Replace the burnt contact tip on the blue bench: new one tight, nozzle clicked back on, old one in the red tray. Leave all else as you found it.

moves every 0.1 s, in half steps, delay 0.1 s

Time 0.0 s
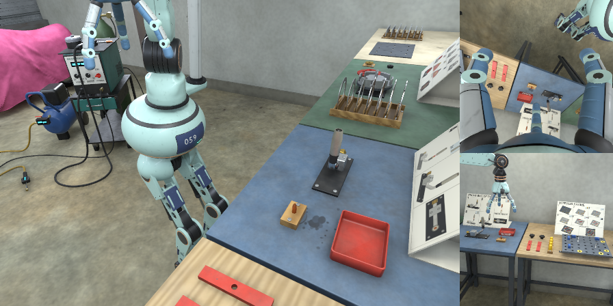C534 R451536392501600500562500578142t500418647i571541647m429541647e450474479

hold
B504497500
B513491500
B524482500
B534475500
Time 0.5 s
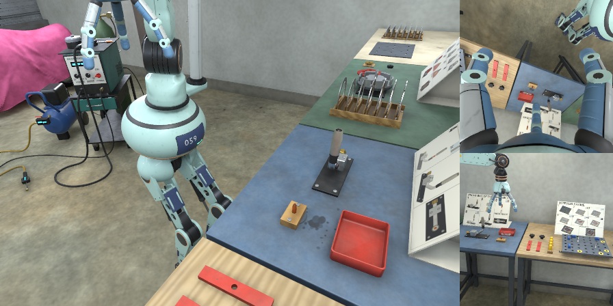C534 R454536384501600499562500578142t500418647i571541647m429541647e452474473

B539471501
B538472501
B531477500
B520485500
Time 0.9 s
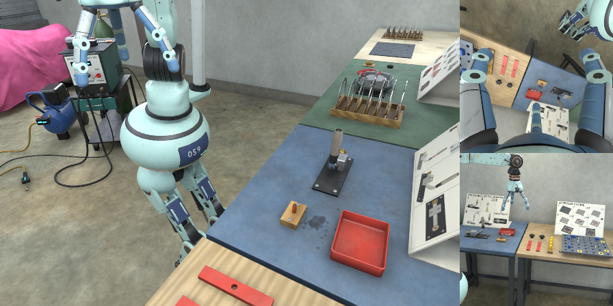C534 R459537366501600500562500578142t500418647i571541647m429541647e457474454

hold
hold
hold
hold
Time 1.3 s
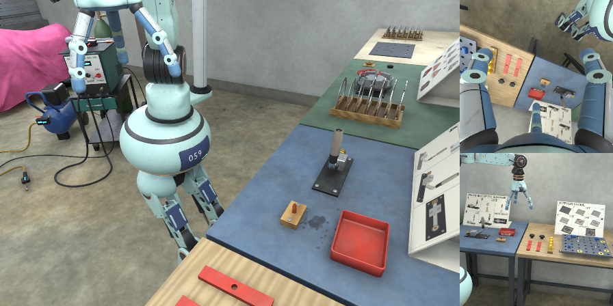C534 R459536365501600500562500578142t500418647i571541647m429541647e458474451

hold
hold
hold
hold
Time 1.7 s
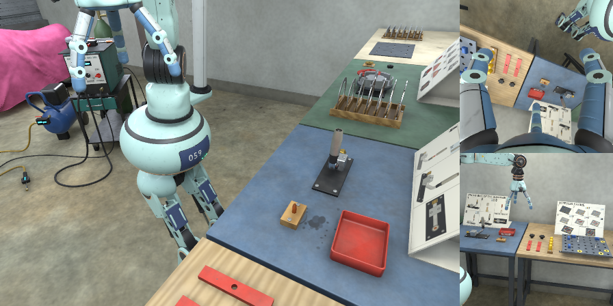C534 R459536365501600500562500578142t500418647i571541647m429541647e458474451

R517504504500516500500t500512500i490494500m510494500
R537512510501532503500
R563518518501538503500t500511499i491495499m509495499
R583524524500540500500t500507499i491495499m509495499
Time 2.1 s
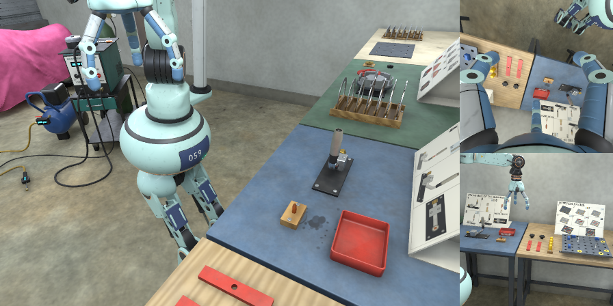C534 R466538367499600500576500565124t500430647i561535647m439535647e459474453

R597530528498542499500t500506500i490495500m510495500
R600530531498544499500t500505500i490494500m510494500
R603530530499548497500t500506500i489494500m511494500
R604530528499550497500t500507500i490494500m510494500
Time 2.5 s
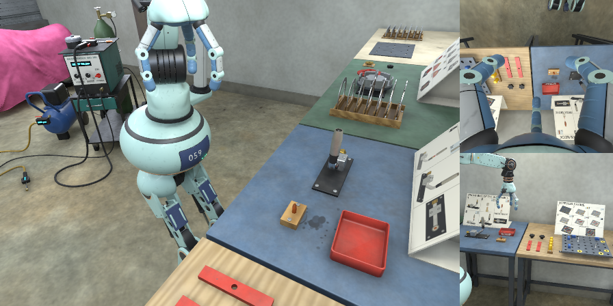C534 R490546374499600499595501532097t500439646i547527647m453527647e461473456

R601532529501552498500t500508500i490494500m510494500
R598530529501552498500t500508500i490494500m510494500
R603532530499554497500t500509500i490494500m510494500
R601530529499556497500t500509500i490494500m510494500
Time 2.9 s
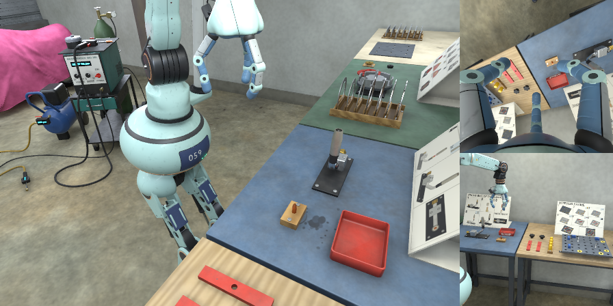C534 R509552380499600500600501499075t500448647i537521647m463521647e465474453

R603530530499558497500t500510500i490494500m510494500
R602530527499556497500t500512500i495498500m505497500
R601532529499552497500t500512500i496498500m504498500
R601532529499552497500t500511500m502499500
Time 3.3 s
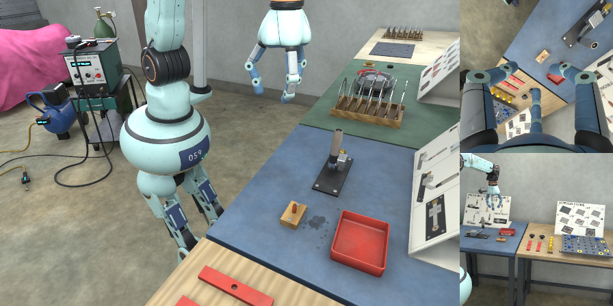C534 R531558387499600500591500458054t500462647i529517647m471516647e473477449

R601530529499550497500t500502500i494496499m506497499
R603532530501548498500t500504500i499499500m501499500
R599538528501546498500t500503499i496498499m504498499
R594548524499544497500t500503500i502501500m498501500
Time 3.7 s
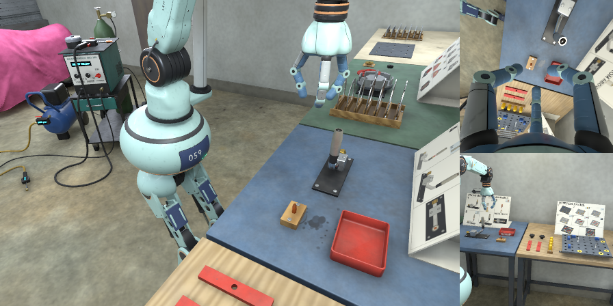C534 R553565394499600500570501428044t500468646i525515646m475515646e485483444

R578566521499542497500
R559582516499538497500
R533584508499530497500
R511578502501522498500
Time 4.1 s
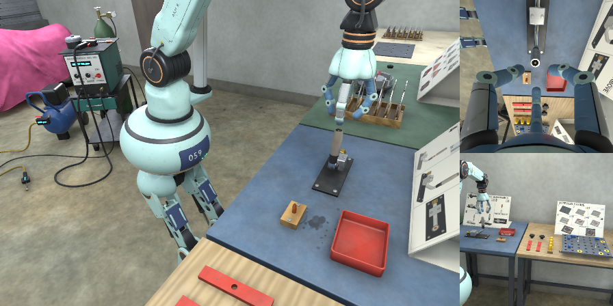C534 R566581398500600500547500412046t500469647i527515646m473515646e496490441

R498566499500512500500
R498552499
R501534498
R501518498
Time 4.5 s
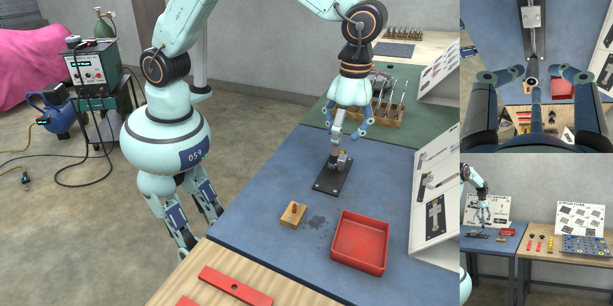C534 R566593398499600500543500410046t500469647i527515646m473516646e499493439

R498508499
hold
R500500500
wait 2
R494498508t500505500i496498500m504498500
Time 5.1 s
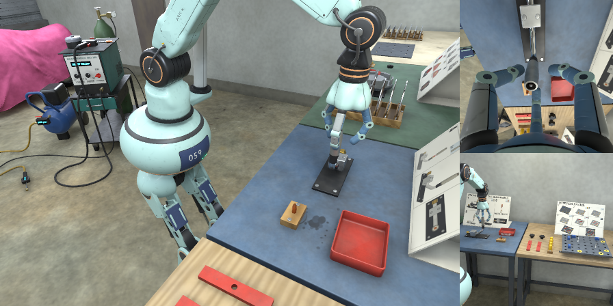C534 R566594398500600500543500410046t500469647i527515646m473516646e499493439

R491496513
R493496510t500505500
Rt500505500i496498500m504498500
Rt500505500i496498500m504498500
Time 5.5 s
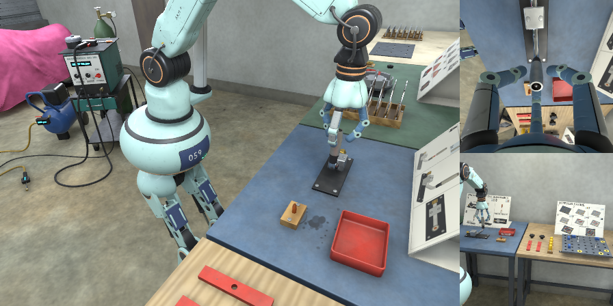C534 R564593400500600500543500410036t500475647i523513646m477513646e498492440

R500500500t500505500
Rt500505500i496498500m504498500
Rt500505500i496498500m504498500
Rt500505500i496498500m504498500
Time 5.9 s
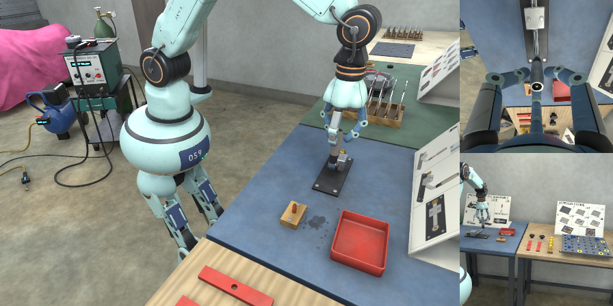C534 R564593400500600500543500410026t500481647i519511646m481511646e498492440

Rt500501500i496498500m504497500
Rt500499499i501500500m504497500
Ri501500500m504497500
Rt500506498i494496498m504498498
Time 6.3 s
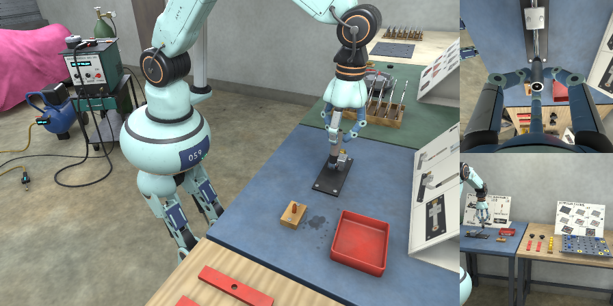C534 R564593400500600500543500410022t500481646i518511647m485509647e498492440

R500498500t500513495i486492493m512493493
R502486501t500511496i488493494m510494494
R500474500t500512495i486492493m512493493
R500460500t500513494i484490491m515492491
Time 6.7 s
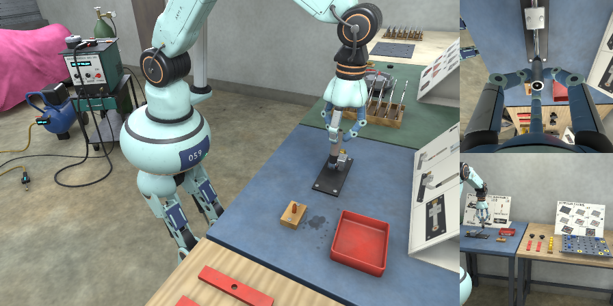C534 R564590400499600500543500410017t500484646i515510646m487507645e497491440

R500454500t500514493i483488489m516492490
R500438500t500515492i481486487m517492489
R498426503500502500500t500515491i480486486m515494491
R486432517500512500500t500510495i488493492m511494493
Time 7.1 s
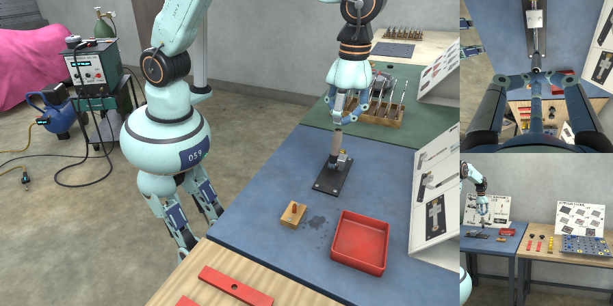C534 R564579400500600500542500409000t500493642i506503641m495503640e494488442

R473434533500524500500t500510495i487493492m512493493
R453458555500536500500t500496505i505503506m495503506
R438486572500546500500t500497504i504503505
R435512577500554500500t500499503i502502504m497502505
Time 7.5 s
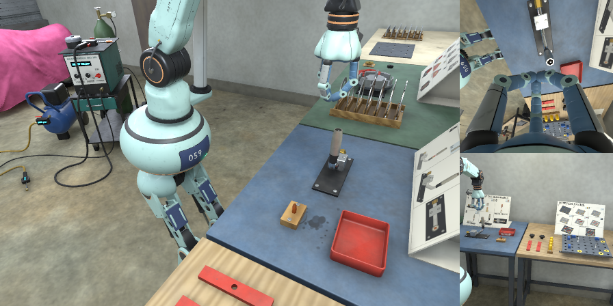C534 R555570411500600499518499402004t500490646i509505645m492504645e482480451

R441532571502560501500t500504501i498499502m501499502
R459538547502550501500t500505500m504498500
R484522516t500505500i495497500m505497500
Rt500504498i495497497m505497497
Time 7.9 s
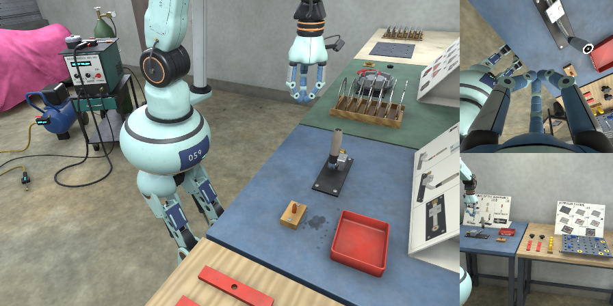C534 R546576421500600500485500401000t500493648i508505648m493504648e475476456

R501500498t500505498i494496497m506496497
Rt500506497i494496496m506496496
R503500495500500500500t500504498i495497497m505497497
R514500483t500495499i503502499m497502499
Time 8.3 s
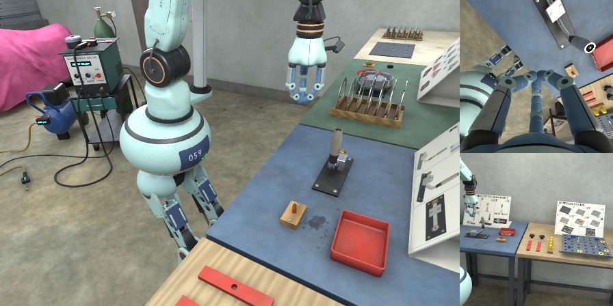C534 R546576421500600500485500401000t500494647i507504647m493504647e475477455

R524500471t500482500i514508500m486508500
R533498462t500479500i519510500m481510500
R537498460t500482500m484509500
R539498456i509505500
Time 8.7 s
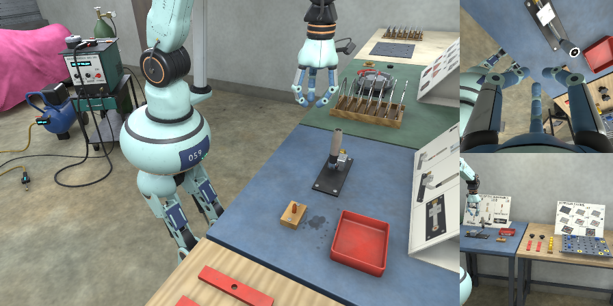C534 R554575412500600500485500401039t500472647i524514647m476514647e482480451

R540500455
R537504455
R535510458
R532520463
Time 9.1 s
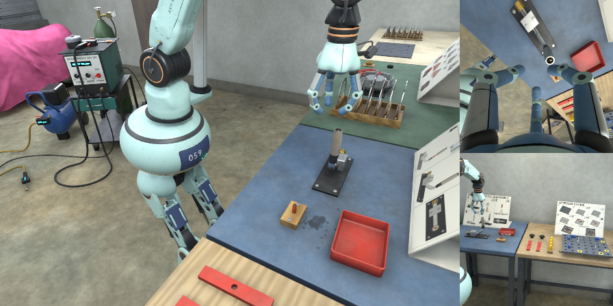C534 R562577403500600500485500401044t500470647i526515647m474515646e490485445

R526532472
R513542484
R503546495
R500542500
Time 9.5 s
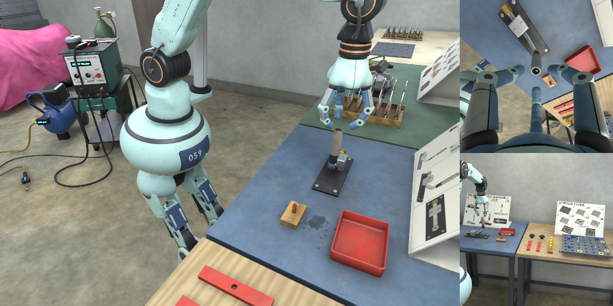C534 R565585400500600500485500401044t500470647i526515647m474515646e496490441

R500538500
R500536500
R500532500
R500520500
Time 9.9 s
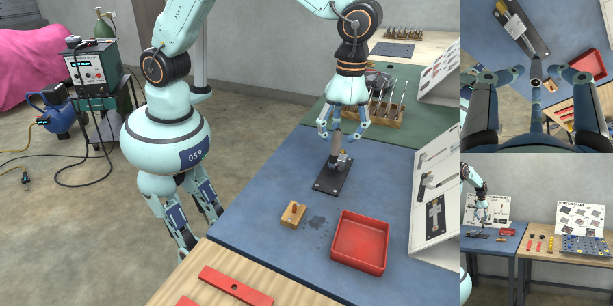C534 R565592400500600500485500401044t500470647i526515647m474515646e498492440

R500510500
R500504500
hold
R500502500
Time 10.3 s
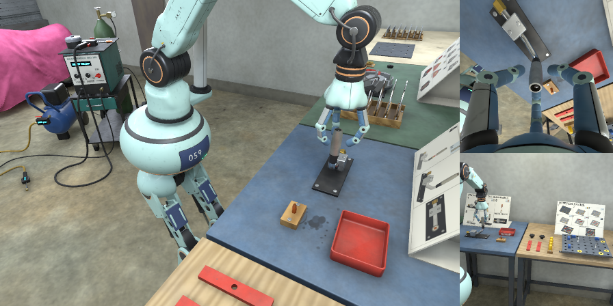C534 R565594400500600500485500401044t500470647i526515647m474515646e498492440

hold
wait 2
R499502502t500505500i495497500m504498500
R498506503
R498504503t500505500m504498500
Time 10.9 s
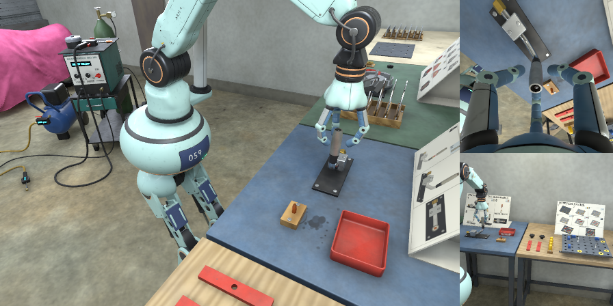C534 R564594400500600500485500401037t500474647i523513647m476514646e498492440

Rt500505500i495497500m504498500
Rt500505500i495497500m504498500
Rt500505500i495497500m504498500
Rt500505500i495497500m504497500
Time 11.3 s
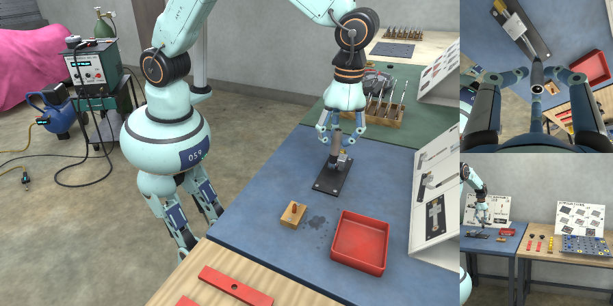C534 R564595400500600500485500401028t500479647i518511647m480512646e498492440

Rt500505500i499500499m504497500
Rt500505500i500500499m504497500
Rt500500499m504498500
Rt500499499m504498500
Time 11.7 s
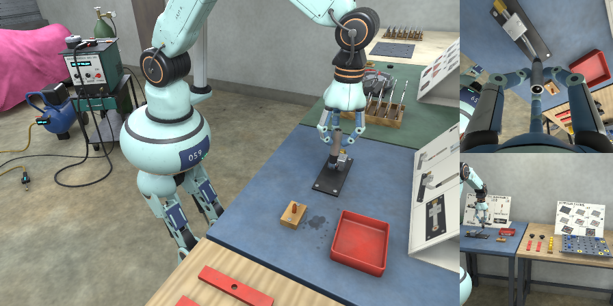C534 R564595401500600500485500401021t500483647i518511647m485509647e498492440

Rt500506497i494496497m505497497
Rt500516493i483490491m514492491
R500498500t500520491i478487487m519489487
R500486500t500518492i479488488
R500472500t500518491i478486487m520488487
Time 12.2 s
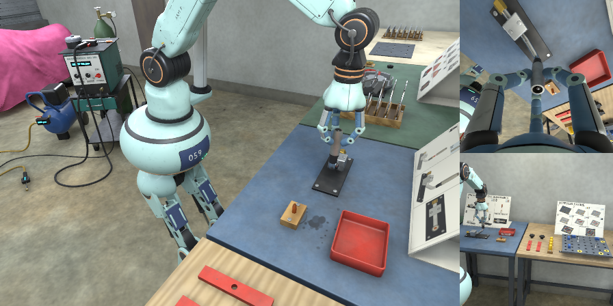C534 R564595401500600500485500401018t500485646i517510646m487508646e498492440

R500458500t500520489i476484484m522487485
R500450500t500522487i473483481m525485482
R500446500t500523487i472482480m526485481
R498438503500502500500
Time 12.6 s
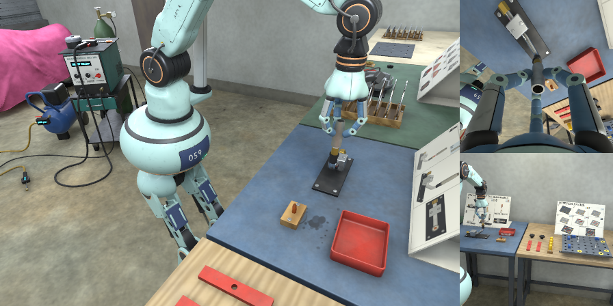C534 R564586400500600500485500401017t500485646i516511646m487507645e495489442

R487428516500508500500m525486482
R471430533500516500500
R452454554500526500500
R440482573502536501500
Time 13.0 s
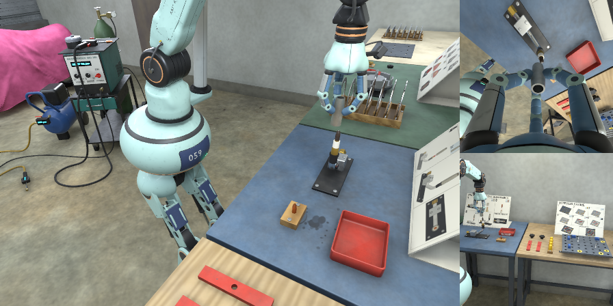C534 R560572405501600499477500403017t500485646i516511646m487507645e486482448

R435512577502542501500i473480480m525487482
R440532573500544500500
R453558555500546500500
R465582542502548501500
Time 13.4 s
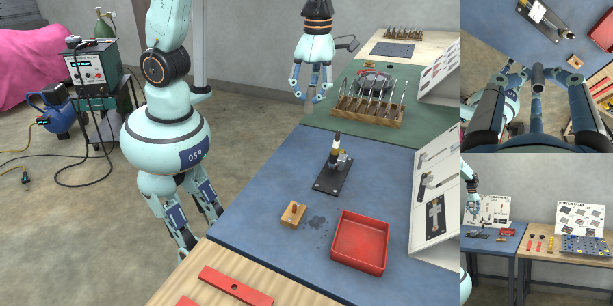C534 R546576421501600499448500415017t500485646i517511646m487507645e475476456

R478596526502548501500
R488600514500546500500
R493602507500542500500
R498602503500538500500
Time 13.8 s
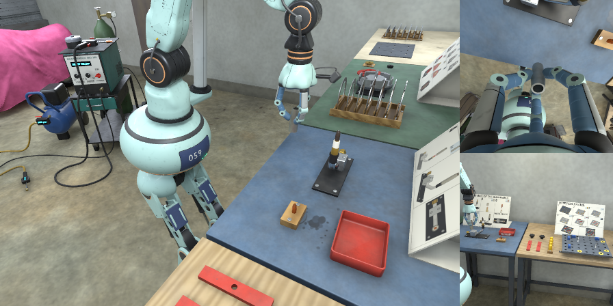C534 R542597426500600500421500438017t500485646i517511646m488507645e482480453

R500596500500530500500
R500586500499522497500
R500562500499512497500
R500540500
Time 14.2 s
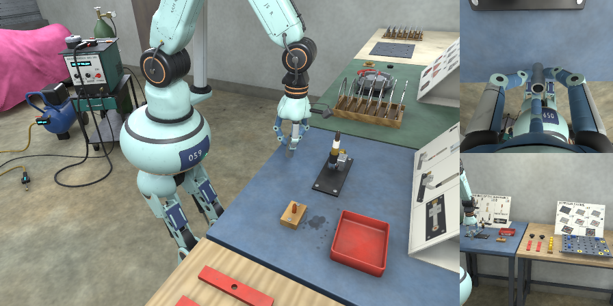C534 R542616426500600500410500456017t500485646i517511646m488507645e493486447

R500524500
R500514500500500500500i473479480m525488483
hold
R500502500
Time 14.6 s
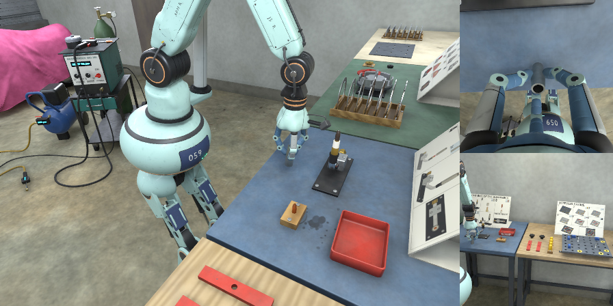C534 R542621426500600500410500457017t500485646i517510646m488507645e495488446

hold
hold
Rt500512495i485489492m513493493
R500504500t500501500i499500500m501500500
Rt500498500i502501500m498501500
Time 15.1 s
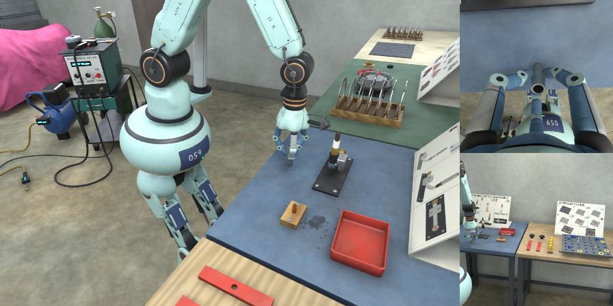C534 R542621426500600500410500457017t500485646i517511647m487507645e495488446

Rt500496500i504501500m497502500
hold
Ri502501500
Ri499500500
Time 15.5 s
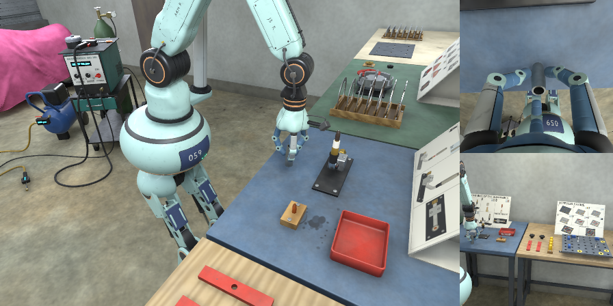C534 R542622426500600500410500456025t500480647i520512647m484510646e496488446

Rt500498500i498499500m498501500
Rt500497500
Ri499499500m497501501
R501496498
R499488497
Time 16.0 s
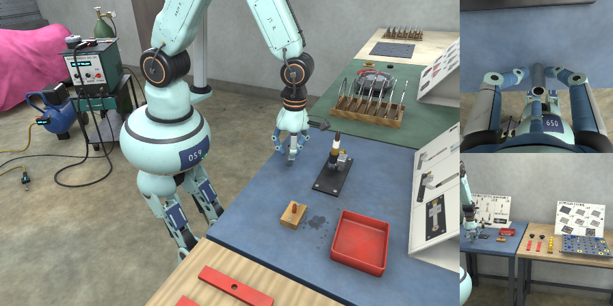C534 R542621426500600500410500456028t500478647i519511647m481511646e496488446

R498474496
R498456496
R499432497500504500500
R500410500500512500500
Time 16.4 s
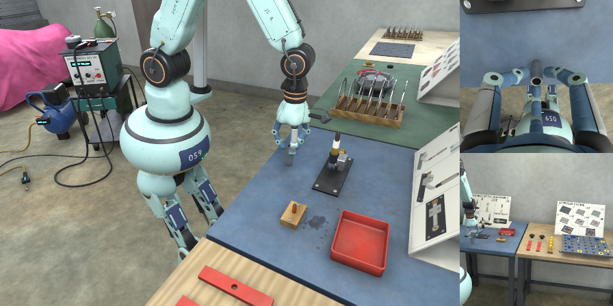C534 R542609425501600500409500459028t500478647i519511647m481511647e489484449

R500398500500518500500
R503394495499524502500
R513398484499532502500
R528404468502536501500
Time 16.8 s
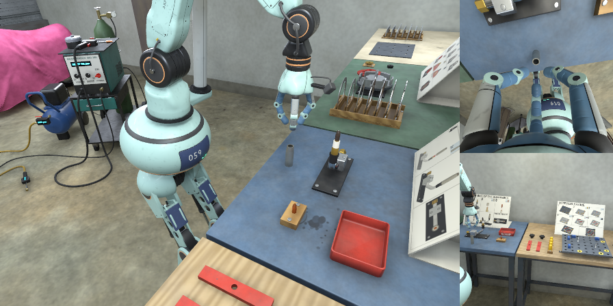C534 R543589424501600499403500474028t500478647i519511647m481511647e478477455

R546426449502538501500
R560456432500538500500
R569484421499536502500
R572504421500532500500
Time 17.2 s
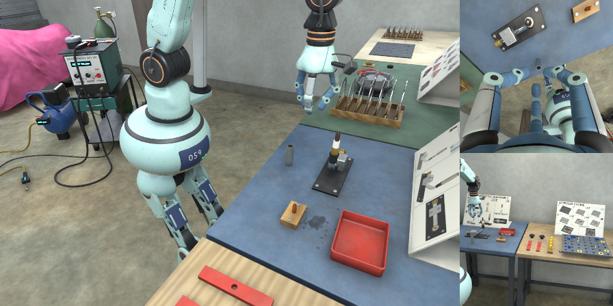C534 R557578408500600500400500505028t500478647i519511647m481511647e485481449

R562524433500528500500
R538544458498524499500
R518554481498516499500
R504550493
